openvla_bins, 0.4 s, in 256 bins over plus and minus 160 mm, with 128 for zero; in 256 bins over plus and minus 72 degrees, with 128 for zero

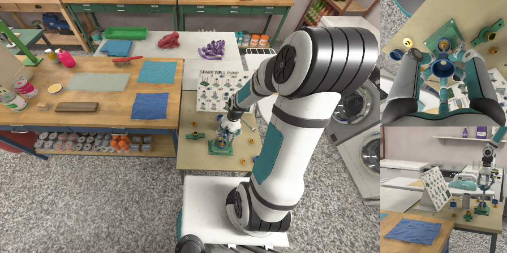R 203 35 859, 0 53 85, 2 -85 53, 48, tips 0 -31 146, 29 -9 146, 19 26 146, -19 27 146, -32 -10 146. Base. Camera 938, 0 -54 -84

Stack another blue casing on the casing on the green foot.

125 134 133 128 128 128 53 128 128 128 128 129 128 128 128 128 128 128 128 128 129 128 128 128 128
